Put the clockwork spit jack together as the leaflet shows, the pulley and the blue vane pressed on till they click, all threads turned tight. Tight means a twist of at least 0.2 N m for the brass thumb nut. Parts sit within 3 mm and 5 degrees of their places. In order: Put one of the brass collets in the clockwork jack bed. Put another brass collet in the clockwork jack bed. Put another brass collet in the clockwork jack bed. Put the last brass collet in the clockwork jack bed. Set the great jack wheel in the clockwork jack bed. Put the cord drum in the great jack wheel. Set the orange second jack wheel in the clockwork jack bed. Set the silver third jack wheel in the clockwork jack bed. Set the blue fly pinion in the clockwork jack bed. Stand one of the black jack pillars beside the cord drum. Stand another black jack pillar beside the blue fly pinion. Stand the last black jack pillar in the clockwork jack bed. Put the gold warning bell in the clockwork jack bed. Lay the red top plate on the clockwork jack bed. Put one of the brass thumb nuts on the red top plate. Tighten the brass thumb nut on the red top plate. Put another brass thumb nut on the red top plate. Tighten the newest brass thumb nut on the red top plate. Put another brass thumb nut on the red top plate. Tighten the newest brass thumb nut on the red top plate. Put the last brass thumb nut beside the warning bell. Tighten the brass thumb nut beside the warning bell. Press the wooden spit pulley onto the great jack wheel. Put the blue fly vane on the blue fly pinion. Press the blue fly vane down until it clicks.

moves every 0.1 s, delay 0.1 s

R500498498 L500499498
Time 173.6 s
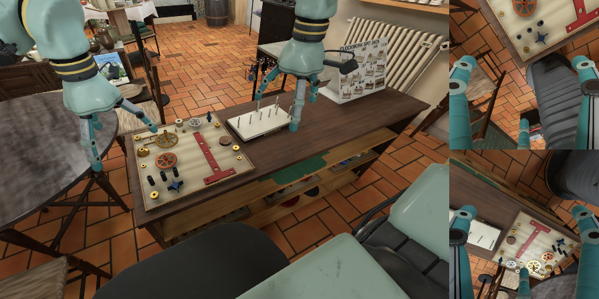C546 R540563350500600500409500458142t500418647i571541647m429541647e594492306 L437571330500600500591500542142t500582647i571459647m429459647e392519276 E475546

R500496498 L500496498
R500490498e498491503 L500490498e501492501
R499481499e497482503 L499481499e501483501
R499472499e497474502 L499472499e501475501
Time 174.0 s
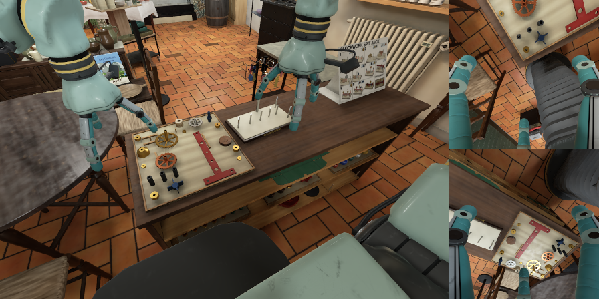C546 R540562350500600499409500458142t500418647i571541647m429541647e594493306 L437571330500600500591500542142t500582647i571459647m429459647e392520276 E475546

R499467498e496471501 L499467498e502471501
R500468498e497472501 L500468498e502472501
R500470498e497473502 L500470498e502473501
R500473499e497475503 L500474499e501475501
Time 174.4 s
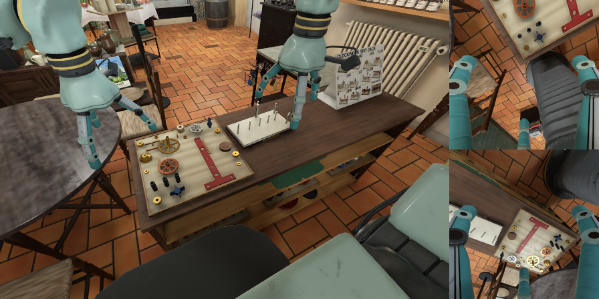C546 R540561350500600500409500458142t500418647i571541647m429541647e594493306 L437570330500600500591500542142t500582647i571459647m429459647e392519276 E475546

R499476499e498476504 L499476499e500477502
R499482499e499479505 L499482499e499482502
R499490498
hold
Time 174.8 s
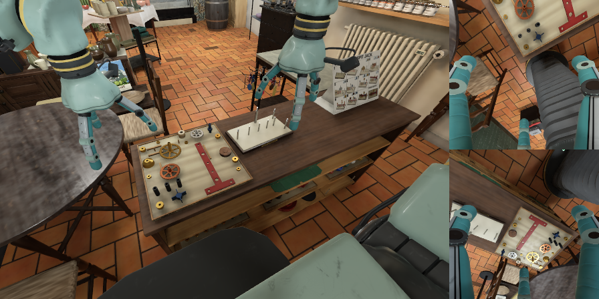C546 R539562350500600500409500458142t500418647i571541647m429541647e594493306 L437571330500600500591500542142t500582647i571459647m429459647e392519276 E475546

hold
L500499498
hold
hold
B500500501
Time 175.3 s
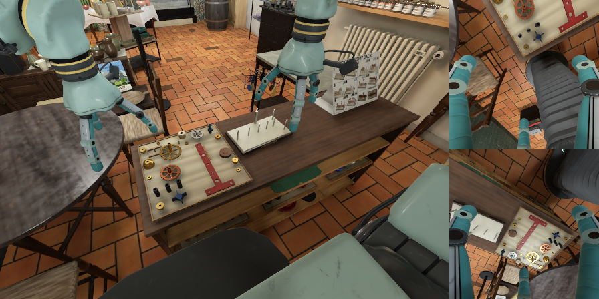C546 R539563350500600500409500458142t500418647i571541647m429541647e594492306 L437571330500600500591500542142t500582647i571459647m429459647e392519276 E475546

B500498507
B501494517
B501490528
B502488538
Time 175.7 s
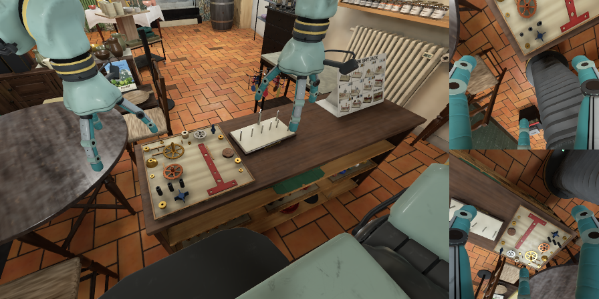C546 R540563350500600500409500458142t500418647i571541647m429541647e595492305 L437571330500600500591500542142t500582647i571459647m429459647e392519278 E475546

B502485547
B503482555
B503479562
B504477568
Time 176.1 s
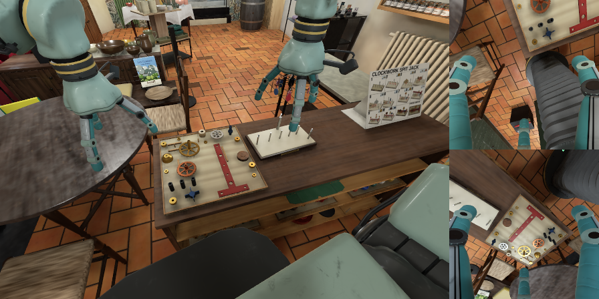C546 R539563350500600500409500458142t500418647i571541647m429541647e595492304 L437571330500600500591500542142t500582647i571459647m429459647e392519279 E475546

B504476574
B505475578
B505474580
B505473582
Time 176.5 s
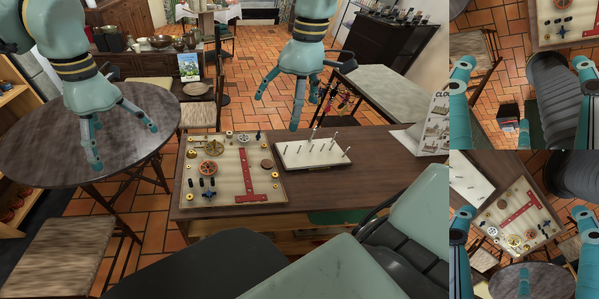C546 R539563350500600500409500458142t500418647i571541647m429541647e595492303 L437571330500600500591500542142t500582647i571459647m429459647e392519279 E475546

B505474582
R500498498 B505474580
B504475577
B504476573
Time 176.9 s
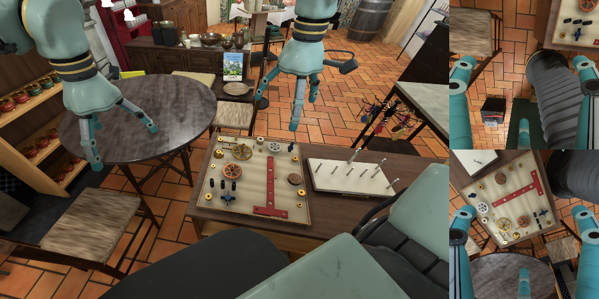C546 R539563350500600500409500458142t500418647i571541647m429541647e595492303 L437571330500600500591500542142t500582647i571459647m429459647e392519279 E475546

B504478568
B503480561
B503482554
B502485546
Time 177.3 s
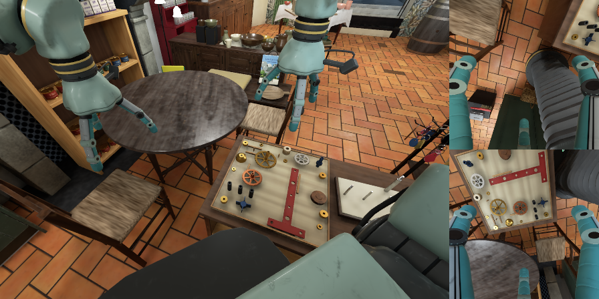C546 R539563350500600499409500458142t500418647i571541647m429541647e595492304 L437571330500600500591500542142t500582647i571459647m429459647e392519278 E475546

B502488536
B501492526
B501495516
hold
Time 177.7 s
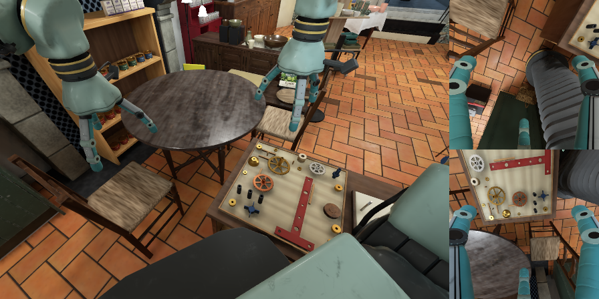C546 R539563349500600499409500458142t500418647i571541647m429541647e594492305 L437571330500600500591500542142t500582647i571459647m429459647e391519276 E475546

hold
hold
hold
hold
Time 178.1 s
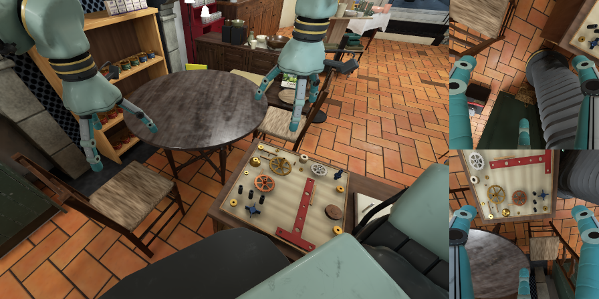C546 R540563350500600500409500458142t500418647i571541647m429541647e594492306 L437571330500600500591500542142t500582647i571459647m429459647e392519276 E475546

E497500
E480503
E450508
E415513
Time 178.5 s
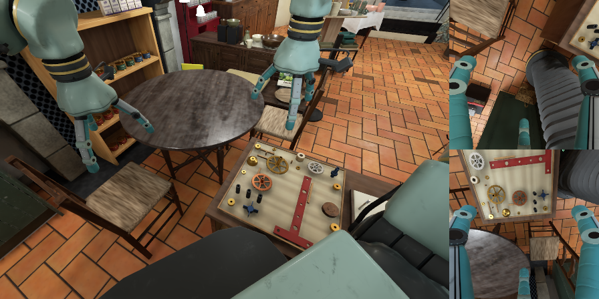C547 R535563351500600500411500455142t500418647i571541647m429541647e591492310 L433571327500600500589500545142t500582647i571459647m429459647e390519272 E472546

E388517
E374519
E379519
E400515
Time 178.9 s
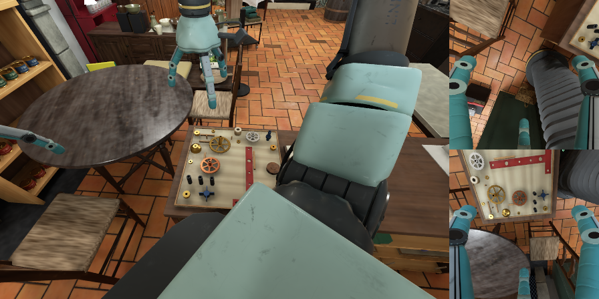C551 R477561356500600500440500420142t500418647i571541647m429541647e546491344 L397570289500600500560500580142t500582647i571459647m429459647e383518220 E446550

E434510
hold
hold
hold
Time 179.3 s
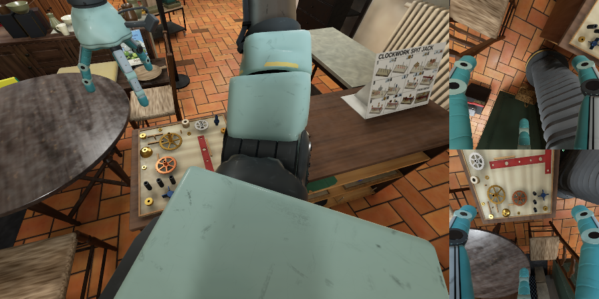C553 R443561345500600500466500406142t500418647i571541647m429541647e513490354 L385569259500600500534500594142t500582647i571459647m429459647e391517189 E429553

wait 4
R501498499
R503498502
R506498507500500501500
R509498512500500502500
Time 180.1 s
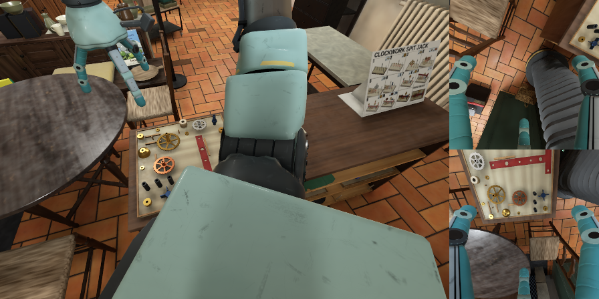C553 R442561345500600500467500406142t500418647i571541647m429541647e512490354 L385569258500600500534500594142t500582647i571459647m429459647e392517188 E429553

R512499518500500503500
R515499522500500503500
R519501527500500504500e523512508
R522503530499499504500e527514508
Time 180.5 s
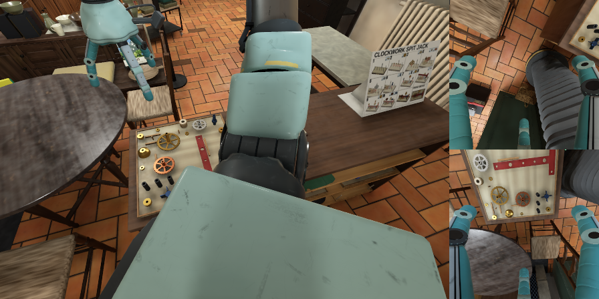C553 R446561351497600499467498406142t500418647i571541647m429541647e518493356 L385569258500600500534500594142t500582647i571459647m429459647e392517188 E429553

R525507532499499504500
R527512532498498504500
R529517532497497505500
R528522530497495505500
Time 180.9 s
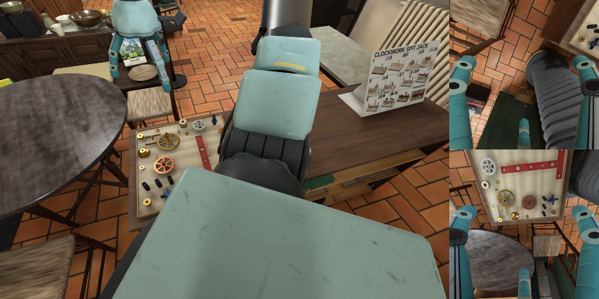C553 R454563362492600497468495405142t500418647i571541647m429541647e529499359 L385569258500600500534500594142t500582647i571459647m429459647e392517188 E429553

R527528527496493505500
R524534523496491504500e523544514
R519540518495489504500e518549515
R513545512495486504500e512554516
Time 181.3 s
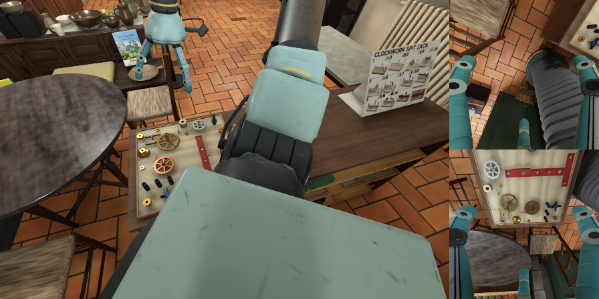C553 R463573372486599491476488404142t500418647i571541647m429541647e540513364 L385569258500600500534500594142t500582647i571459647m429459647e391517188 E429553

R506548505495483505500e506555515
R498550498495480505500e497557515
R490551491495478505500e490557514
R483550485496475505500e480556515
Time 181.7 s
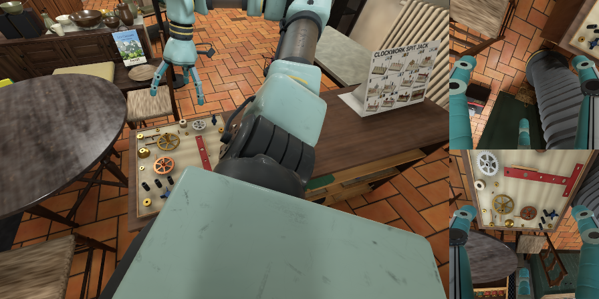C553 R465589375482597482495480402142t500418647i571541647m429541647e544532368 L385569258500600500534500594142t500582647i571459647m429459647e391517187 E429553

R475546480498473505500
R469541476499471505500e464550512
R464536473501470505500e457544510
R461530471502469505500e454536507
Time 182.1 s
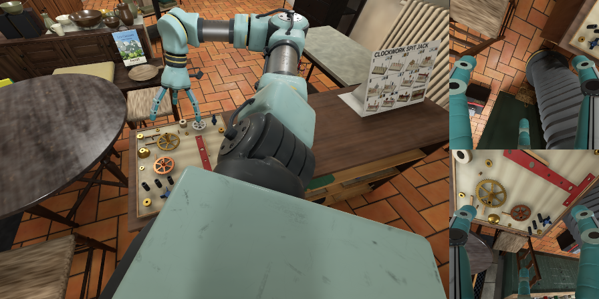C553 R457606369484595472527477407142t500418647i571541647m429541647e536550373 L385569258500600500534500594142t500582647i571459647m429459647e391517187 E429553

R459524471504468505500e450528505
R459518471505467504500e446519503
R460512472507468504500e445511501
R461507474509469504500e446504499
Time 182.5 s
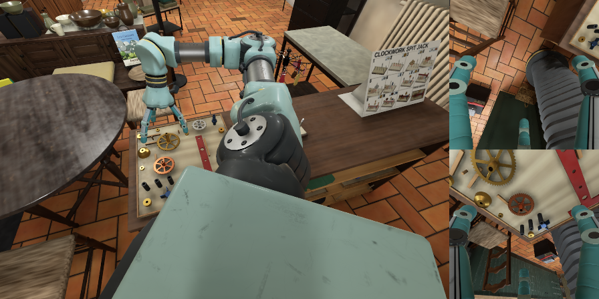C553 R444616360490595470562482423142t500418647i571541647m429541647e520561375 L385569258500600500534500594142t500582647i571459647m429459647e392517187 E429553

R464503477510470504500e450497498
R467499480510472503500e451493496
R470496483511474502500e455489495
R472493486511476502500e457489493
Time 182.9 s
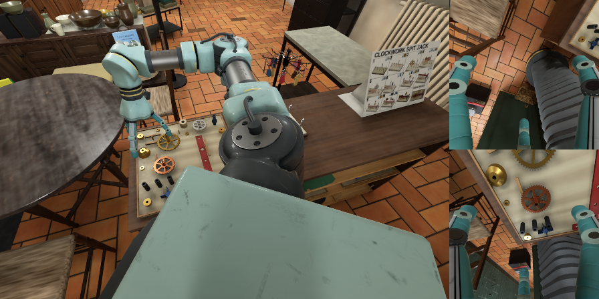C553 R431619352496597478586492450142t500418647i571541647m429541647e503560375 L385569258500600500534500594142t500582647i571459647m429459647e392517187 E429553

R475492489511478501500e463487493
R479492491510481501500e468486493
R482492493509483500500e472487493
R485491495508486500500e475487493
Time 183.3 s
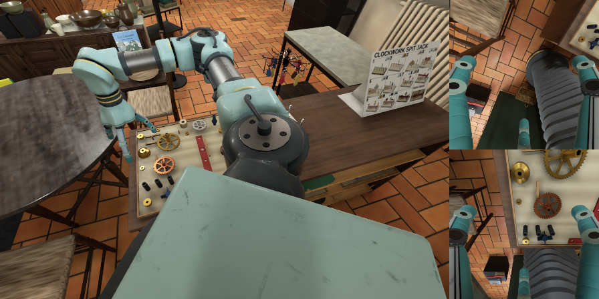C553 R421617349499599490597498474142t500418647i571541647m429541647e490556373 L385569258500600500534500594142t500582647i571459647m429459647e392517188 E429553

R489491496507489500500e480488494
R492493497506492501500
R495495498504495501500
hold
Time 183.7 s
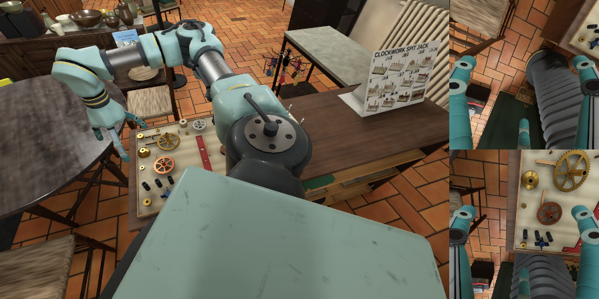C553 R417614348500600498599500489142t500418647i571541647m429541647e484551371 L385569258500600500534500594142t500582647i571459647m429459647e392517188 E429553

hold
hold
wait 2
R501497497
hold
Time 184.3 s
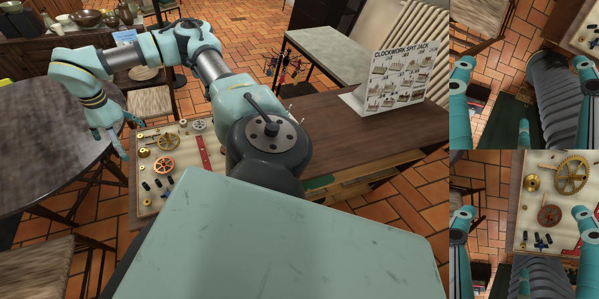C553 R416614348500600500600500491142t500418647i571541647m429541647e483551371 L385569258500600500534500594142t500582647i571459647m429459647e392517188 E429553

R501497497
hold
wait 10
R501500499t500501500i499500500m501500500
R501509499t500509500i492496500m508496500
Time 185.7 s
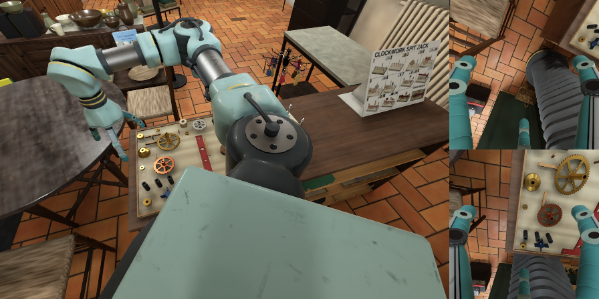C553 R416614348500600500600500491142t500418647i571541647m429541647e483551371 L385569258500600500534500594142t500582647i571459647m429459647e392517188 E429553

R502520499500499500500t500512500i490494500m510494500
R501534498t500511500i491494500m509494500
R501545498t500508499i491495499m509495499
R501552499500498500500t500506500i491495500m509495500
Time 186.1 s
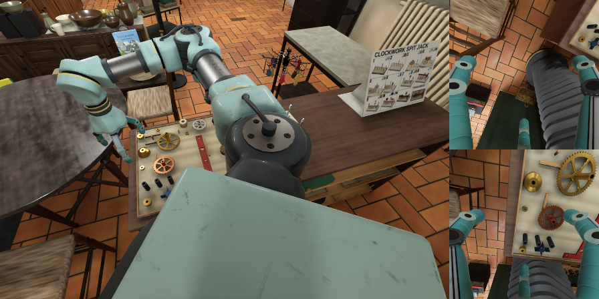C553 R416622348500600500600500492122t500431647i560535647m440535647e483554371 L385569258500600500534500594142t500582647i571459647m429459647e392517188 E429553

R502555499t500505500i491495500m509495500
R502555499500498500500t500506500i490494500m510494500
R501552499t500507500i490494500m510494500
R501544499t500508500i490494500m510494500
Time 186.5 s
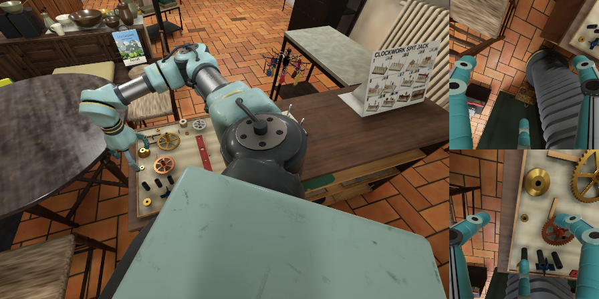C553 R417641348501600500600499494099t500438647i548528647m452528647e482563369 L385569258500600500534500594142t500582647i571459647m429459647e392517188 E429553

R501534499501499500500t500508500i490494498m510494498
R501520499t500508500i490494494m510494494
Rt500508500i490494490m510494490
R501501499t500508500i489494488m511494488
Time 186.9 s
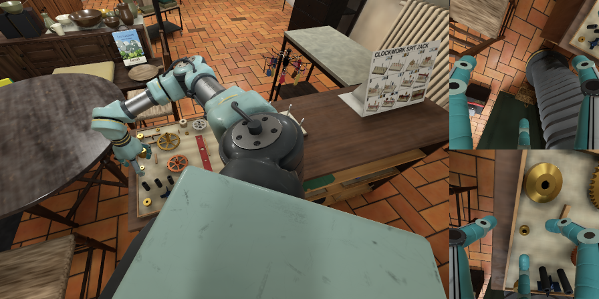C553 R417653348501600500600499495073t500448647i535520643m465520643e480571367 L385569258500600500534500594142t500582647i571459647m429459647e392517188 E429553

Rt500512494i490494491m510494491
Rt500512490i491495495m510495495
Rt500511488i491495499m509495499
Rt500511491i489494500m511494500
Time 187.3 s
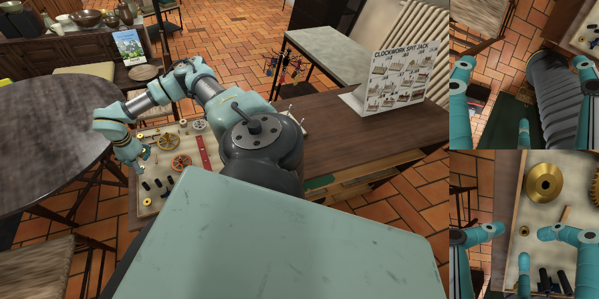C553 R417653348501600500600499495044t500463639i523514633m477514633e480571367 L385569258500600500534500594142t500582647i571459647m429459647e392517188 E429553

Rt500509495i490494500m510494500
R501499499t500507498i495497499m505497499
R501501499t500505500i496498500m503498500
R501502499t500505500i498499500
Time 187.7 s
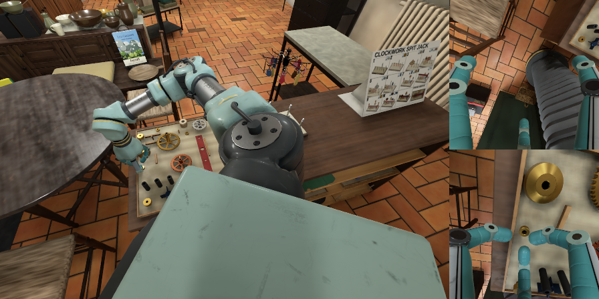C553 R417653348501600500600499495023t500474633i514508633m487508632e480571367 L385569258500600500534500594142t500582647i571459647m429459647e392517188 E429553

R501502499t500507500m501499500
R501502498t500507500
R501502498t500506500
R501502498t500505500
